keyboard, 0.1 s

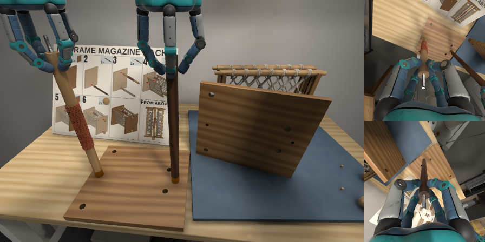R -18 86 283, 0 100 0, -100 0 -7, 18, tips 0 -18 123, 16 0 124, 0 14 124, -14 0 124. L -209 85 300, 0 100 0, 44 0 90, 14, tips 0 13 123, 15 0 123, 0 -15 123, -13 0 123. Base. Head -16 34. Camera 384, 0 56 83, 100 0 0

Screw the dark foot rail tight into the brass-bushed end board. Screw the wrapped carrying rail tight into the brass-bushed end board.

R> e10 x18 thumb 0 7 -5 index -11 0 -8 middle 0 -10 -8 ring 11 0 -8 L> x14 ring 0 0 1
